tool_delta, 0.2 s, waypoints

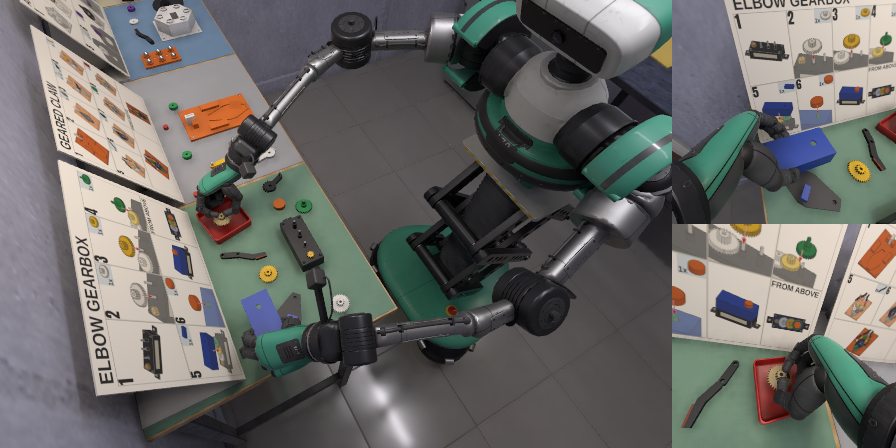R -231 759 485, 3 94 -33, -99 -1 -12, 2, tips 18 33 107, 18 56 109, 6 45 63, -10 43 56, -22 42 51. L -92 714 212, -26 83 49, 88 0 47, 47, tips 15 -16 124, 23 -77 126, 6 -77 125, -10 -43 55, -22 -42 51. Base. Camera 795, 4 85 53, 100 -5 0

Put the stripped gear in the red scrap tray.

R498499504500500500499t500508496i503488493m500500500r500500500l500500500 L500500500500500500485t505455484i498523494m499522493r500500500l501500500 B500500500
